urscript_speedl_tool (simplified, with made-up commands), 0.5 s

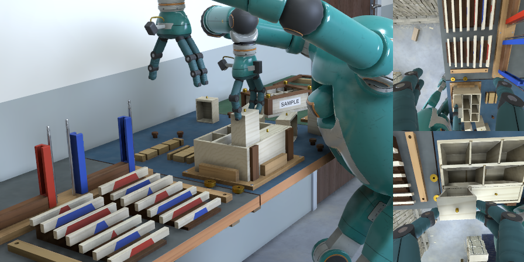R 113 406 1634, 1 100 1, 59 -1 81, 64, tips 0 -43 145, 12 38 147, -12 38 147. L -59 270 1434, 1 100 0, -75 1 66, 126, tips 0 75 145, 12 -74 147, -12 -74 147. Base. Camera 598, -1 27 96, 100 5 0

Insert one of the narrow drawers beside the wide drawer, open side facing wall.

right: speedl(in_tool([0.000, 0.000, 0.011, 0.00, 0.00, 0.00]), a=5)
right: rq_move(155)
right: set_thumb([0.000, 0.000, 0.000])
right: set_index([0.000, 0.000, 0.000])
right: set_middle([0.000, 0.000, 0.000])
left: speedl(in_tool([0.000, 0.000, 0.000, 0.00, 0.00, 0.00]), a=5)
left: rq_move(0)
left: set_thumb([0.000, 0.000, 0.000])
left: set_index([0.000, 0.000, 0.000])
left: set_middle([0.000, 0.000, 0.000])
set_base([0.000, 0.000, 0.000])
